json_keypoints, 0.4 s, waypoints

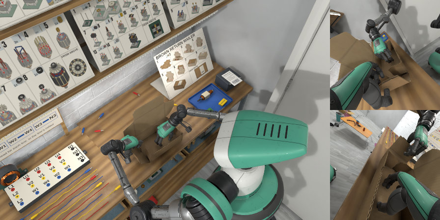R 499 -29 18, 2 0 -100, 21 98 0, 46, tips 15 16 125, 24 77 126, 7 78 125, -10 40 67, -21 39 59. L 534 156 84, 1 -14 -99, -4 99 -14, 18, tips 17 -23 107, 17 -69 107, 6 -43 74, -10 -41 67, -21 -39 59. Base. Camera -110 576 1410, 44 -43 -79, -69 -73 1
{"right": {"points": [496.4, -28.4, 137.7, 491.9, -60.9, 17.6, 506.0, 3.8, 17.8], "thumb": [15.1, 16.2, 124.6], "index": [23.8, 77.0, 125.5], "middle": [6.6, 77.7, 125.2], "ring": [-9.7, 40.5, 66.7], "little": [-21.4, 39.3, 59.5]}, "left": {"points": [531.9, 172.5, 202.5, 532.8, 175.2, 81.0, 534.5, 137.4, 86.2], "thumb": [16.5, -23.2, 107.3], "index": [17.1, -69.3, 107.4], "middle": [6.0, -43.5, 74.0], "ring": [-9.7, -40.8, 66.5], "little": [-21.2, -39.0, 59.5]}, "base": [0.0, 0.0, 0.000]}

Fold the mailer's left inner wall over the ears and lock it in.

{"right": {"points": [496.3, -30.4, 129.9, 492.9, -53.9, 9.5, 503.5, -3.6, 10.3], "thumb": [17.8, 23.2, 124.1], "index": [23.8, 77.8, 124.8], "middle": [6.7, 79.0, 124.9], "ring": [-9.7, 40.3, 67.1], "little": [-21.3, 39.3, 59.5]}, "left": {"points": [529.8, 141.3, 222.4, 530.2, 142.2, 101.0, 531.8, 106.6, 106.1], "thumb": [17.6, -26.2, 105.6], "index": [17.0, -69.2, 107.4], "middle": [6.0, -43.5, 74.1], "ring": [-9.6, -40.2, 66.3], "little": [-21.1, -39.2, 58.4]}, "base": [0.0, -0.1, -0.001]}
